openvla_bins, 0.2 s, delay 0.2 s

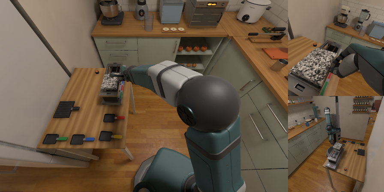R -155 -102 718, -47 46 75, -1 -85 52, 4, tips 15 34 124, 15 61 125, 6 45 63. Base. Head 33 56. Camera 698, 0 -56 -83

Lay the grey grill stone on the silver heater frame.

128 131 133 128 128 128 1 128 128 128 128 128 128 128 128 128 128 128 128 128 128
